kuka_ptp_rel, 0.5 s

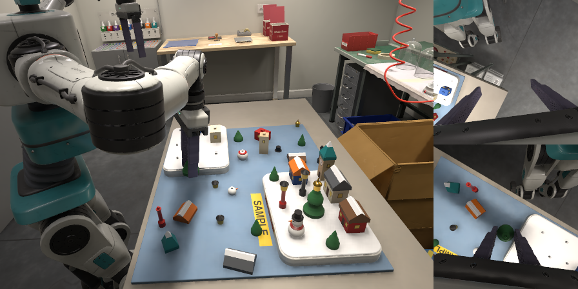R joints 92 82 -98 134 -88 89 -117, 282 -318 67, -12 2 -99, 20 98 0, 43. L joints 130 54 -105 114 -61 97 -121, 373 235 264, 0 0 -100, 0 100 0, 128. Torso joints 376. Base. Camera 42 -856 473, 45 74 -51, 83 -55 -6

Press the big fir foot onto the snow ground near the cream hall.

R: PTP_REL {A1 2.75, A2 -23.20, A3 -2.10, A4 -10.69, A5 3.30, A6 -5.10, A7 27.59}
R: GRIP(32.9)
L: PTP_REL {A1 0.04, A2 -0.02, A3 0.25, A4 0.04, A5 0.11, A6 0.18, A7 0.16}
SET_torso({t1 -0.9})
